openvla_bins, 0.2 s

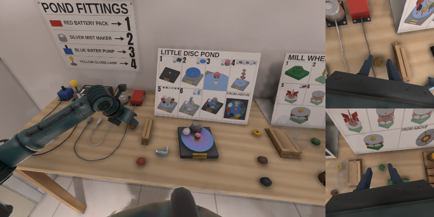R 601 51 469, -1 33 94, 100 -2 2, 45. L -133 53 590, 24 40 89, 86 34 -38, 40. Base. Camera 467, 0 -75 -66

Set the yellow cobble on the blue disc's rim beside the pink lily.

128 128 128 128 128 128 104 128 136 135 128 125 125 92 128 128 128
